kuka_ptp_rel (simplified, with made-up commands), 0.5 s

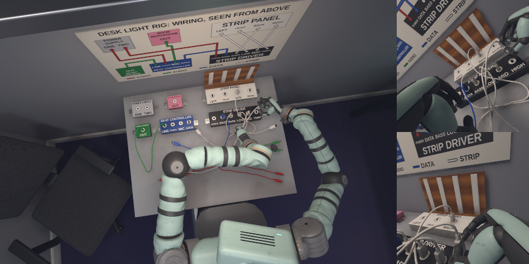R joints 40 51 -14 95 97 -58 53, 609 -204 71, 0 80 -60, 100 0 0, 4, tips 16 26 90, 15 49 91, 6 37 53. L joints 116 18 -83 93 110 -120 160, 482 -96 121, 0 0 -100, -94 -34 0, 11, tips 14 -23 91, 14 -57 91, 5 -36 62. Torso joints 161. Base. Camera 358 86 1150, 17 -1 -99, -15 -99 -2

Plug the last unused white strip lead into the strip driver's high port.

R: PTP_REL {A1 -5.00, A2 -4.44, A3 3.91, A4 -0.96, A5 3.66, A6 4.94, A7 -11.63}
R: GRIP(0.0)
L: GRIP(11.0)
